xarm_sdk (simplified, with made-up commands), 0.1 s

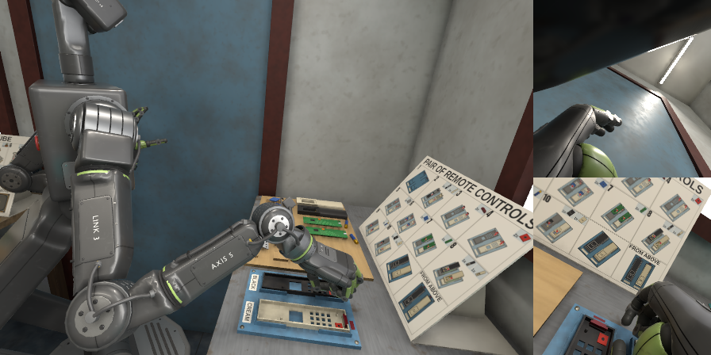R 390 -549 33, 25 -3 -97, 70 -68 21, 9, tips 18 30 107, 18 64 108, 6 43 72, -10 40 64, -21 40 57. L 217 147 264, 84 -24 49, 44 -24 -86, 96, tips 15 12 123, 21 -106 124, 4 -106 125, -13 -107 122, -28 -104 102. Base. Camera -17 -821 435, 56 76 -33, 81 -58 8
right.set_servo_cartesian([389.5, -548.7, 33.3, 168.0, -8.5, 47.7])
right.set_gripper_position(78)
right.move_thumb(17.9, 30.0, 106.6)
right.move_index(17.8, 64.1, 108.3)
right.move_middle(6.5, 43.5, 72.5)
right.move_ring(-9.6, 39.8, 64.1)
right.move_little(-21.5, 40.2, 57.2)
left.set_servo_cartesian([217.3, 147.2, 263.8, -60.2, -5.5, -108.9])
left.set_gripper_position(850)
left.move_thumb(15.0, 12.0, 123.1)
left.move_index(21.1, -105.7, 124.2)
left.move_middle(4.0, -106.2, 125.3)
left.move_ring(-12.5, -106.9, 121.6)
left.move_little(-28.2, -104.4, 102.2)
base.move(0.0, 0.0, 0.0)

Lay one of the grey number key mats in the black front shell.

right.set_servo_cartesian([389.7, -549.0, 33.0, 168.0, -8.4, 47.7])
right.set_gripper_position(77)
right.move_thumb(17.9, 30.3, 106.6)
right.move_index(17.9, 63.6, 108.2)
right.move_middle(6.5, 43.5, 73.4)
right.move_ring(-9.6, 39.9, 65.8)
right.move_little(-21.4, 40.2, 58.6)
left.set_servo_cartesian([217.7, 147.4, 263.7, -60.3, -5.6, -108.9])
left.move_index(21.1, -105.6, 124.2)
left.move_ring(-12.6, -106.9, 121.5)
